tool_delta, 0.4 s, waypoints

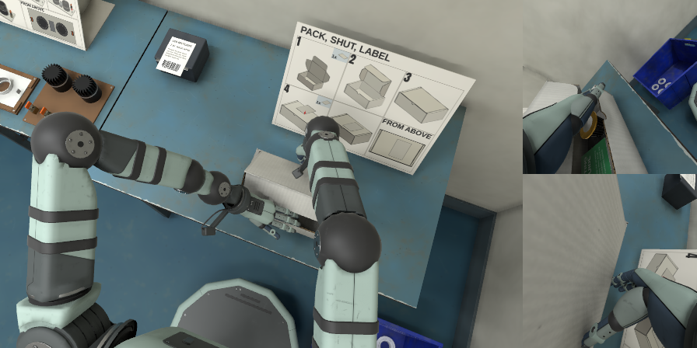R 128 885 287, 37 83 -43, -47 56 68, 81, tips 9 -11 103, 18 80 106, 3 89 105, -11 90 102. L -6 897 162, 3 100 -1, -97 3 24, 25, tips 46 -87 63, 23 -121 81, 4 -129 85, -14 -122 82. Base. Camera 1777, -1 95 30, 100 1 0

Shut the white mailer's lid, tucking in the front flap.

R504499503495503505500t507502501i500504499m500500500r500500500 L504498503505499491499t500500500i500500500r498502501 B500500500
